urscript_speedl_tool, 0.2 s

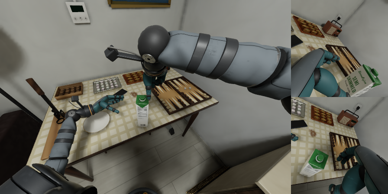R 19 248 308, 0 100 0, 16 0 99, 61, tips 15 9 124, 23 85 125, 7 84 125, -10 41 66, -22 39 60. L -146 398 379, 98 17 -3, -3 0 -100, 96, tips 15 13 123, 21 -101 126, 4 -106 126, -13 -107 122, -28 -104 102. Camera 581, 0 68 74, 100 0 0

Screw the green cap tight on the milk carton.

halt
